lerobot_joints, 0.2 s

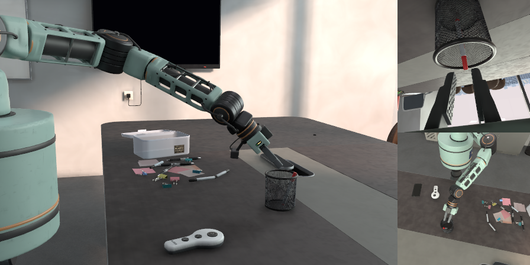R joints 44 92 -65 79 116 27 -39, 108 -770 120, -17 -66 -73, 97 -24 0, 22. Torso joints 257. Camera -954 -270 429, 96 -23 -18, -23 -97 1
{"j1.pos": 44.0, "j2.pos": 92.0, "j3.pos": -65.4, "j4.pos": 78.6, "j5.pos": 115.5, "j6.pos": 26.6, "j7.pos": -39.4, "grip.pos": 27, "t1.pos": 256.9}

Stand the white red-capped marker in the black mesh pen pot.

{"j1.pos": 38.3, "j2.pos": 87.1, "j3.pos": -67.7, "j4.pos": 88.6, "j5.pos": 115.5, "j6.pos": 29.9, "j7.pos": -41.6, "grip.pos": 77, "t1.pos": 258.1}
